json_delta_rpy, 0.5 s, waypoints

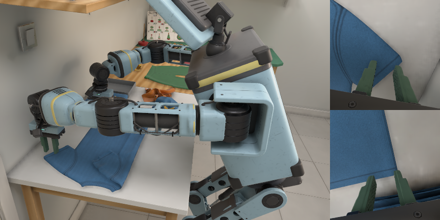R 605 -161 47, -1 0 -100, 100 -1 -1, 32. L 687 154 42, -1 -1 -100, 100 -1 -1, 30. Base. Camera 186 875 691, 9 -87 -49, -98 -15 9

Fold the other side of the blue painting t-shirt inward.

{"right": {"position": {"x": 1.9, "y": 0.4, "z": -31.9}, "rotation": {"roll": 0.1, "pitch": -0.2, "yaw": 0.1}, "grip": 0.26}, "left": {"position": {"x": 3.9, "y": -0.4, "z": -28.3}, "rotation": {"roll": 0.2, "pitch": -0.3, "yaw": 0.0}}}
